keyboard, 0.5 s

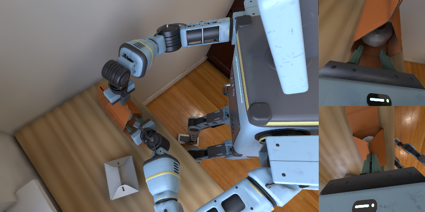R -85 697 334, 1 100 -1, 74 0 67, 3. L -41 802 275, -53 60 60, 75 0 67, 50. Base. Camera 819, 10 90 42, 99 -11 0

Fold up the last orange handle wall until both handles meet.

R> a3 f7 w1 k1 l1 x3 L> d14 r18 s14 q2 x40
